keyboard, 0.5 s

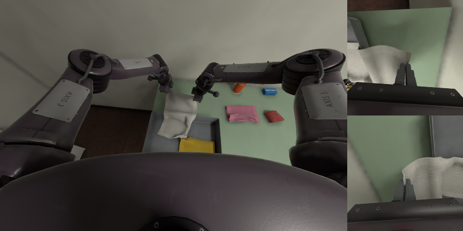R 150 636 469, -3 96 29, -27 27 -92, 3. L -32 632 529, 18 96 23, 27 -27 92, 2. Base. Head 0 62. Camera 840, 0 89 46, 100 0 0

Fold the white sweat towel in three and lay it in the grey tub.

R> a8 f29 w7 i2 x3 L> a8 f29 w3 i2 x2
